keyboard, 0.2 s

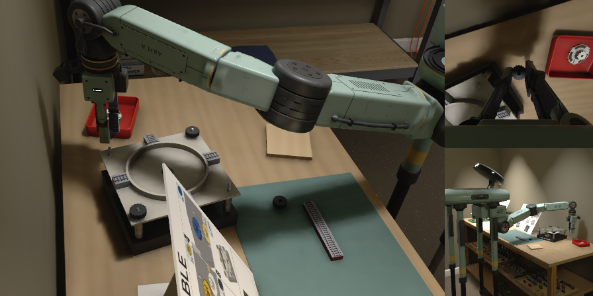R -186 620 802, 0 100 0, -1 0 100, 24. Base. Camera 703, 5 63 78, 100 -7 0

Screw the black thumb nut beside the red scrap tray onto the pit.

> d1 r16 s5 q16 x24
